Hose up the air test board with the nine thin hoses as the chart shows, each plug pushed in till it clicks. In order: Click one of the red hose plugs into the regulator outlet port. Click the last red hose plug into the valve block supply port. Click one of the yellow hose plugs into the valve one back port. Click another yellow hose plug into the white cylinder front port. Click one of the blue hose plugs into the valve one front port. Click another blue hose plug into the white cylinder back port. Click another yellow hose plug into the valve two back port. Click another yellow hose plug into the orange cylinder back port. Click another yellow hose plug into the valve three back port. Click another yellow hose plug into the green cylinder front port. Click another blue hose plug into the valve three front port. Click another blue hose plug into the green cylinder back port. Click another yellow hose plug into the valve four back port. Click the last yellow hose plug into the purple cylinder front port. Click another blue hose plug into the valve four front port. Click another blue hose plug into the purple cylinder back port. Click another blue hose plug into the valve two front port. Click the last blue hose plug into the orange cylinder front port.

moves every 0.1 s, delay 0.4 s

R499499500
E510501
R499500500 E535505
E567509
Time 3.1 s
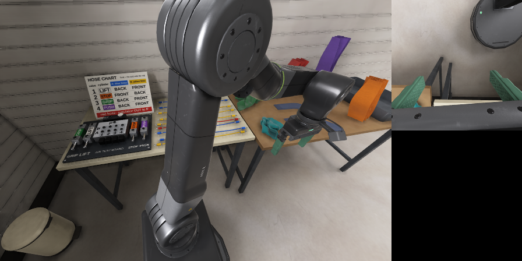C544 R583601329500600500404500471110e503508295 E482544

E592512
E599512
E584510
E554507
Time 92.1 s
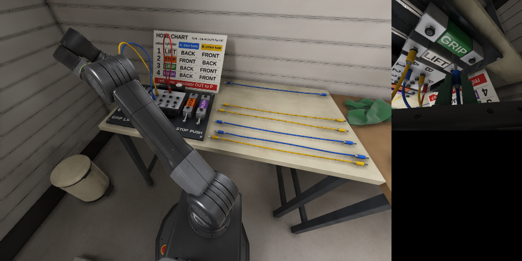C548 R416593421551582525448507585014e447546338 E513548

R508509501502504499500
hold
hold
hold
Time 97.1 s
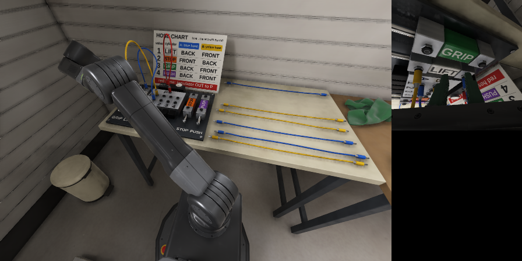C548 R415601412556579525465495594027e446542332 E513548

R527494458501498507500
R535493464500499509500
R541494470499500510500
R546494478499501511500
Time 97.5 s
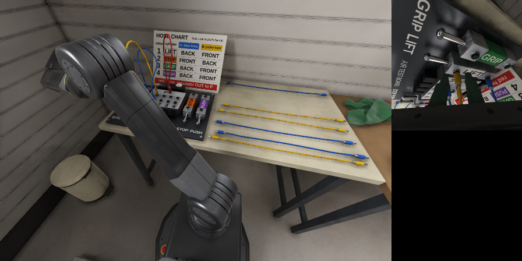C548 R418599390550580533459488591027e457525315 E513548

R548495485498502513500
R550497492497504514500
R551498497497505515500
R550499501497505516500
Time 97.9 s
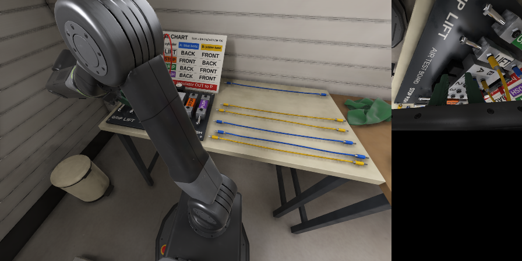C548 R432597378539586534461483590027e472514306 E513548

R549500504497506516500
R547501507496506516500
R545501509496506516500
R544501510497507517500
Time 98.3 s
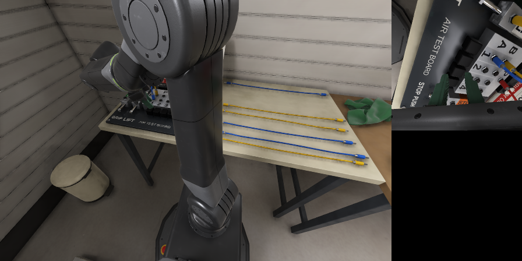C548 R457596375517594528472477593027e500504293 E513548

R544502511497507517500
R544502512497506516500
R544503513497506516500
R545504514496507516500
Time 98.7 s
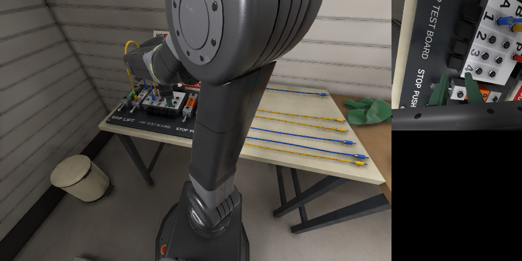C548 R477597379495597522488477597027e510503286 E513548

R545504515496506516500
R546504516497506516500
R547505516497506516500
R547505516497505515500
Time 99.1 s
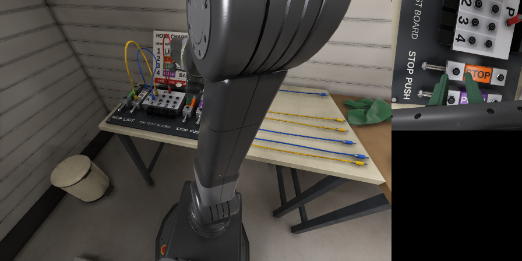C548 R496598384471594519503481598027e511503289 E513548

R548506517497504514500
R548507516497503514500
R547508516497503514500
R546508516498503513500
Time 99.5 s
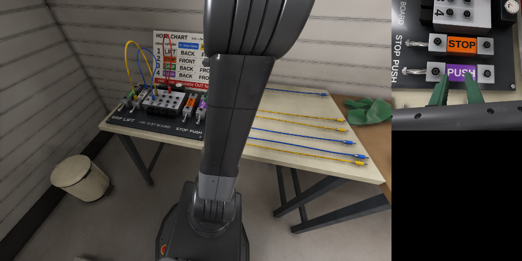C548 R514600390453586518514487598027e514504299 E513548

R545510516499502512500
R536514513499501510500
R525516511499501508500
R511513507
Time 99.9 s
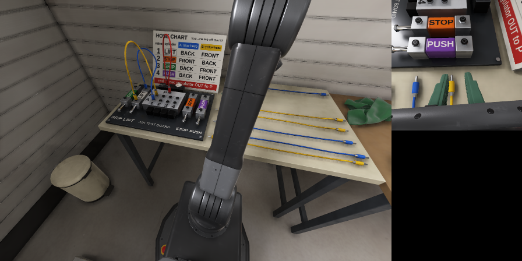C548 R538604398434573518522496597027e531512321 E513548

R501509503500501501500
R497504500
R498501500500500500500
hold
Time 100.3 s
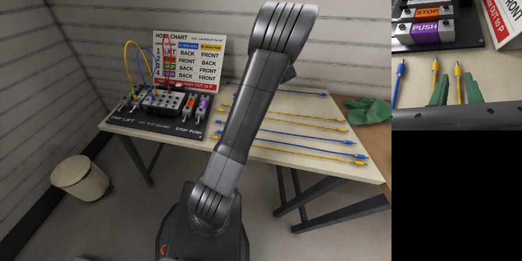C548 R550610403426565518523500597027e543520332 E513548

hold
hold
hold
hold
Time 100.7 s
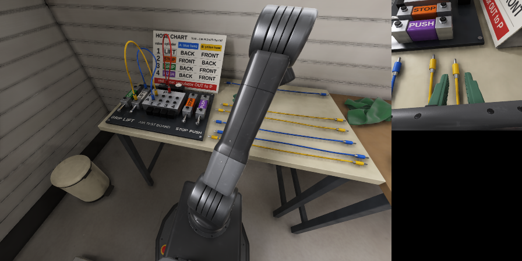C548 R550611404426564518524500597027e543521333 E513548

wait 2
R492504500
R484508501
R480511502500499500500
R481513502
R486513502500499500500
R492511501
R496509500
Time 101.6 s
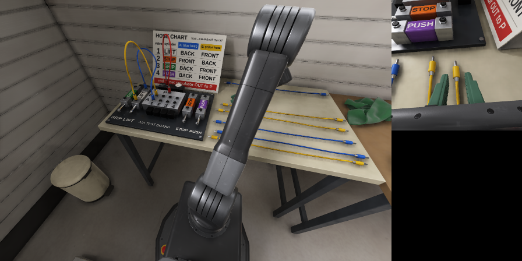C548 R546613404426564518524500597027e542521333 E513548

R498507500
hold
R499500499
R499499499500500500474
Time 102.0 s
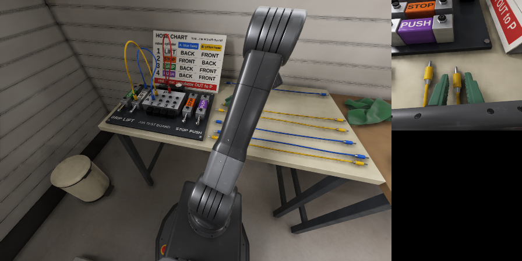C548 R540619405425564517522500597027e541522336 E513548

hold
hold
hold
hold
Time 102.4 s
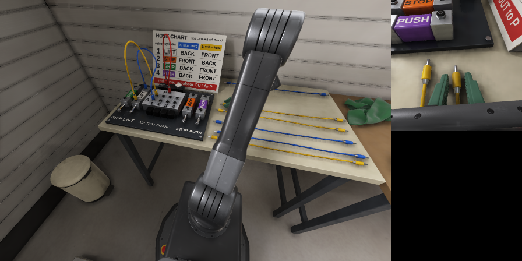C548 R540621406425564517522500597027e541522337 E513548

hold
hold
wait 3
R500494499
R499488498501499499500
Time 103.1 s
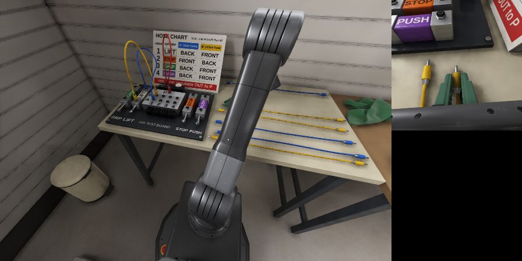C548 R540621406425564517522500597014e541522337 E513548

R497481497502496496500
R495477496503493494500
R491478493505490492500
R488481490507487491500
R485482490508486491500
R484484490508486491500
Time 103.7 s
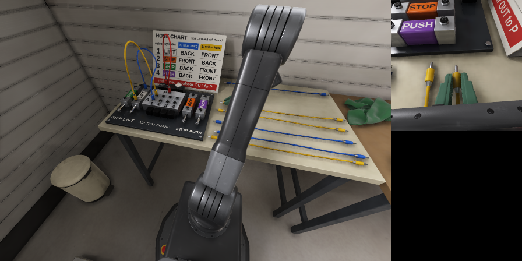C548 R539616405427566516520498598014e539520334 E513548

R483486490508487491500
R481487491509487492500
R480488492510487492500
R481489491510487492500
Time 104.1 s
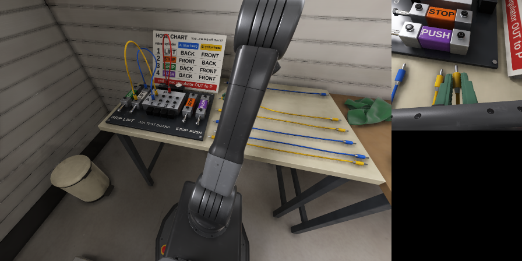C548 R534606401434575510498485599014e529513325 E513548

R480490492510487493500
R479491493510488493500
R479492494511488493500
R479493494511487493500
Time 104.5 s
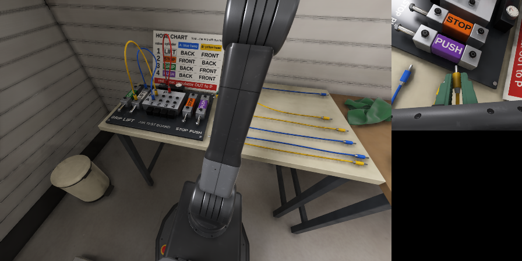C548 R526601398443582508476473593014e522509317 E513548

R479494494511487493500
R478495495511488493500
R478495495511488493500
R478496496511487492500
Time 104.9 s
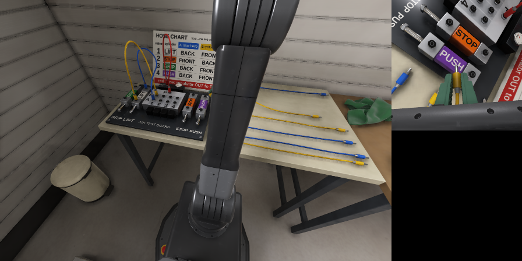C548 R518598395450586511457464583014e518507310 E513548

R478497496510487492500
R477497497510488493500
R477497497511488493500
R478498497511488492500
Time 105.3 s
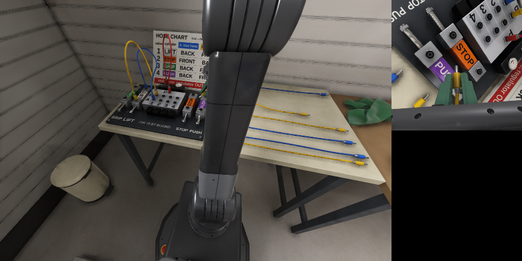C548 R508596393457589517438458566014e514505301 E513548

R478498498510488492500
R477497499510487492500
R477498500510487492500
R477498500510487492500
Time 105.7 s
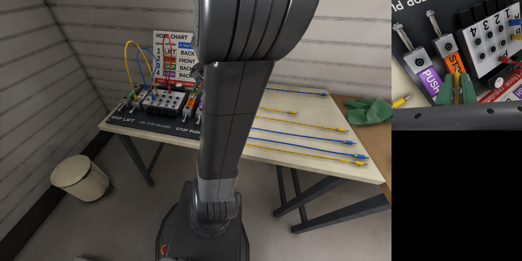C548 R498595392464590523422457546014e511503294 E513548

R477498501510487492500
R477498502510488492500
R476499503510488493500
R476499504510487493500
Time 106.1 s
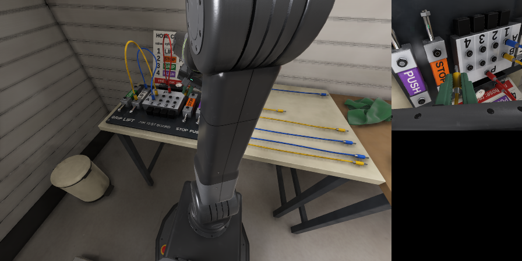C548 R488594392470590531410463523014e511503289 E513548

R477500507511487493500
R477500509511487493500
R478500511511487493500
R479501514511487494500
